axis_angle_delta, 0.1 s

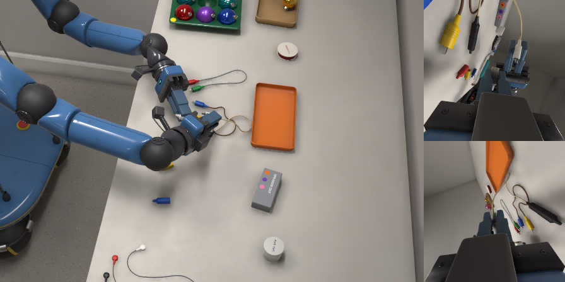R 809 -152 97, 42 85 -31, -24 -23 -94, 12. L 730 -139 78, 58 -80 -15, 27 2 96, 13. Camera 949 -1210 1398, -8 60 -79, 97 22 7

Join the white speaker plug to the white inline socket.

right position: 0.0 0.2 0.4; rotation: 0.74 0.63 -0.24 6.2; gripper: 0.0
left position: 0.3 -0.1 0.2; rotation: -0.92 0.38 0.03 6.9; gripper: 0.0
